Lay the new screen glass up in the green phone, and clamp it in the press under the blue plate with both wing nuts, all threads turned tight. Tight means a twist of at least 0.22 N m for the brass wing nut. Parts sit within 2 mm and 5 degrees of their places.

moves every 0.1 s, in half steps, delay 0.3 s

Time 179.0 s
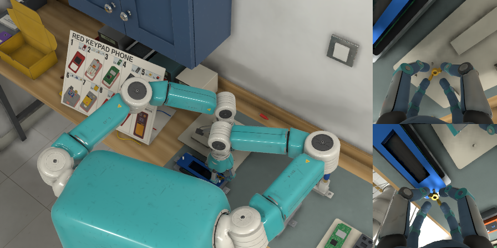C551 R515838470500600500586500449031t500479623i518500622m500523624r481500622e582775446 L520844506501600500416501555032t500523623i521500622m500477623r479500622e450770501

L422456505500512500500
L423488484500512500500
L423524461501510502500
L423546447501510502500
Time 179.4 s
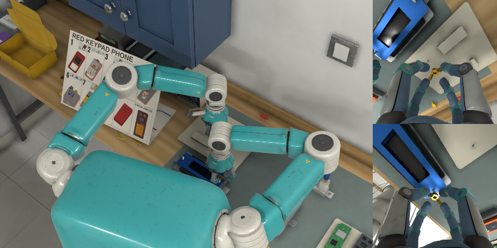C551 R515838469500600500586500449031t500479623i518500622m500523624r481500622e582775446 L511826509500600501420500560032t500522623i521500622m500477623r479500622e440757506

L423558439498510501500
L428556441498510501500
L454534463
L484508486
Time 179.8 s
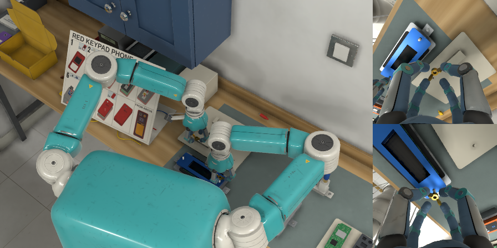C551 R515838469500600500586500449031t500479623i518500622m500523624r481500622e582775446 L494829502500600501426499567032t500522623i521500622m500477623r478500622e426752512

hold
hold
R498500499 L499500498
R498504499 L499504498
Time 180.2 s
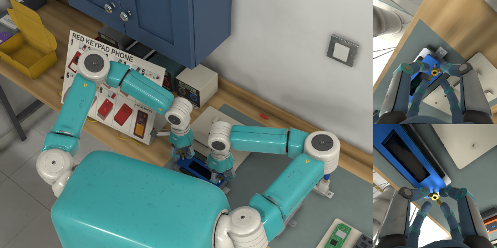C551 R515838469500600500586500449031t500479623i518500622m500523624r481500622e582775446 L484837494500600500429500570032t500522623i521500622m500477623r478500622e421753514

R498506499 L499506498
R498504499 L499506498
R499504498499500498500 L499504498
R499506498 L499504498
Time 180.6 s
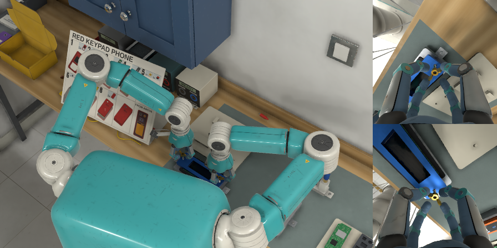C551 R515839469500600500586500449031t500479623i518500622m500523624r481500622e582776447 L484838494500600500429500570032t500522623i521500622m500477623r478500622e421754514

R499510498 L499508498
R499510498 L499512498
R499506498
hold
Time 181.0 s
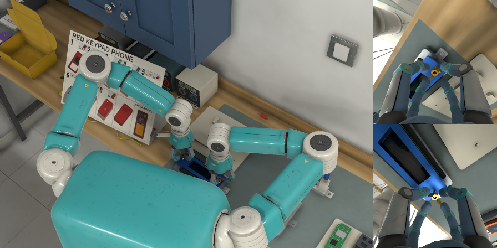C551 R515841469501600500586499449031t500479623i518500622m500523624r481500622e582777447 L484840494500600500429500570032t500522623i521500622m500477623r478500622e421755514

hold
Rt500501500 L499498498
R499498496m500499500 Lt500499500m500501500
R501502496t500499500i501500500m500501500r499500500 L499504498t500501500i501500500m500499500r499500500
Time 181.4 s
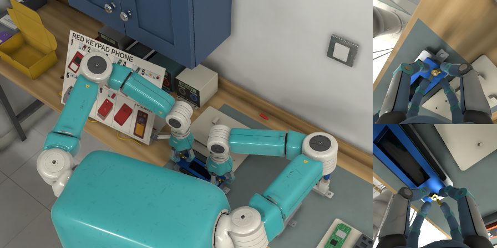C551 R515842469501600500586499449031t500479623i518500622m500523624r481500622e582778447 L484842494500600500429500570032t500522623i521500622m500477623r478500622e422756514

R501506496500508500500t500498500i503500500m500502500r497500500 L499508498500508500500t500502500m500498500
R501504496500546500500t500497500i504500500m500504500r496500500 L499506498500546500500
R499500498501586502500m500502500 L499502498500586500500i501500500m500499500r499500500
R499496498501592502500 L500498500500592500500t500501500i502500500r498500500
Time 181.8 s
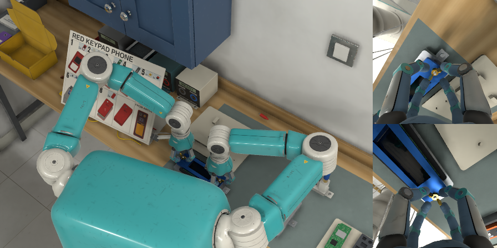C551 R515843469500600500586500449032t500478624i519500622m500523624r481500622e582778447 L484842494500600500429500570032t500523623i521500622m500477623r478500622e422756514

R499496498500580500500t500506500i498500501m500494500r502500501e502500499 L500496500500580500500t500495500i498500501m500504500r502500501
R499498498500568500500r503500501 L499498498500568500500i497500501m500505500r503500501
R500498500502562499500t500506500i497500501m500494500 L499498498500562500500t500494500
R499498498502564499500t500504499i495500500m500493499r505500500 L499496498500564500500t500495500i495500500m500505500r505500500e500502500
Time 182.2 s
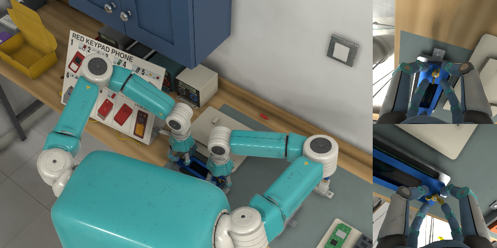C551 R515844469500600500551500414037t500476624i522500622m500526624r478500622e582780447 L484843494500600500471500596035t500524623i523500622m500476623r477500622e422759515

R498496499500572500500t500504499i496500499m500494498r504500499 L499496498500572500500t500498499i498500499m500502499r503500499
R498496499501586502500t500508497i490500496m500490496r510500496 L499498498500586500500t500495498i492500497m500508497r508500497
R499496498501598502500t500502499i497500499m500497499r503500499e501500498 L499498498500598500500t500498499i498500499m500502499r503500499
R499498498500606500500t500499501i498500500m500501501r501500501 L498496499500606500500t500494498i492500497m500507497r509500496
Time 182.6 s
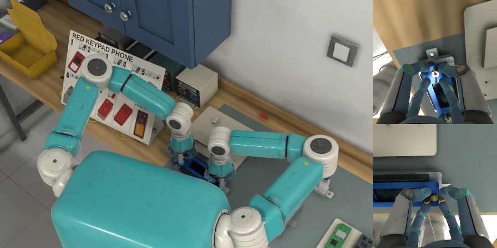C551 R515844469500600500503500400024t500482624i519500623m500520624r481500623e582781447 L484843494500600500520500598025t500518623i520500623m500480623r480500623e421760516

R499498498500606500500r498500502 L498496499500606500500t500492496i488500494m500511495r514500493
R499498498500606500500 L498498499499606498500t500491496i486500493m500513494r516500492
R499498498500606500500t500499500 L499498498499606498500
R500498500500608500500 L499496498502606499500t500501501i499500500m500499501r502500499
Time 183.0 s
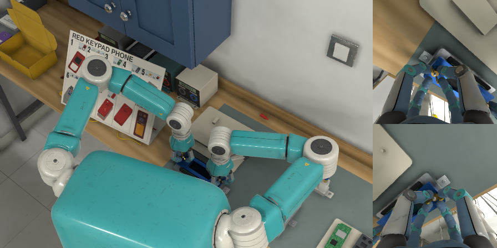C551 R515844469500600500438500422014t500486622i516500623m500514622r485500622e582781447 L484843494500600500579500561016t500514622i516500622m500485621r482500623e420762516

R500498500502606501500 L499498498502606499500t500503502i501500501m500497502r501500500e502502499
R499498498502606501500e502502499 L499498498500608500500t500504502i502500502m500496502r499500501
R499498498500606500500 L499498498500606500500t500504502i502500501r499500501
R500496500500606500500 L499498498500606500500m500497501
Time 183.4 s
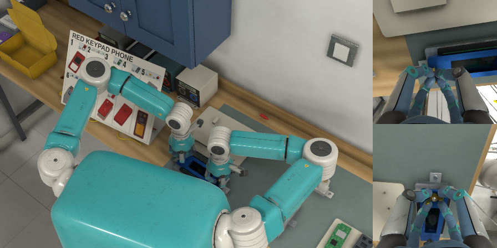C551 R515844469500600499401500490019t500484623i516500623m500516623r484500623e582784446 L484843494500600500599500487003t500508619i510500619m500492619r489500620e419765517

R501498498501608502500i499500500 L499498498500606500500t500502501i502500501m500497501r498500501
R501498498501608502500 L499498498500606500500t500504502i505500503m500496503r495500503
R501498498500606500500 L501498498500606500500i506500504r495500503
R499498498500606500500 L501498498500606500500m500497502r495500502e502504501
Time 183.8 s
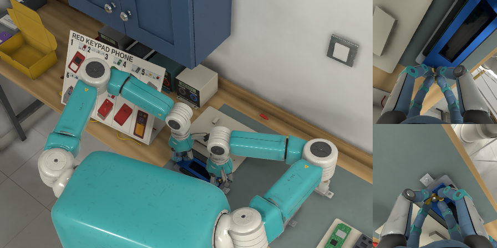C551 R515844469501600500423500564019t500484623i517500623m500516623r484500624e582785447 L484843494500600500560500420011t500512621i512500621m500488620r488500621e419766517

R499496498501606502500r500500499 L499498496500608500500i504500501r497500501
R499496496501606502500 L499498496500608500500i502500501
R499498496500606500500 L499498498500606500500i502500500
R499498498500606500500e500506500 L499498498500606500500r501500500
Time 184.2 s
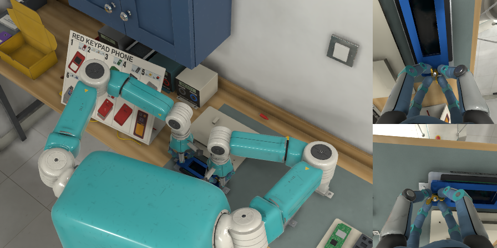C551 R515844469500600500492500600019t500484623i516500623m500516623r484500624e582787446 L484843494500600500485500401018t500516623i517500624m500484623r483500624e419768518

R499494498500596500500t500496500i503500499m500504500r496500500 L499494496502596499500t500503500i504500500m500497500r498500499
R499478498500546500500r495500500 L499478498502546499500i504500500
R499464498502486499500t500501500i500500499m500499500r499500500e499492502 L498464501500486500500t500499500i499500500m500501500r502500499e497474497
R499472498502436499500t500502500m500498500e502478501 L500472500500436500500t500498500i497500499m500502500r504500499
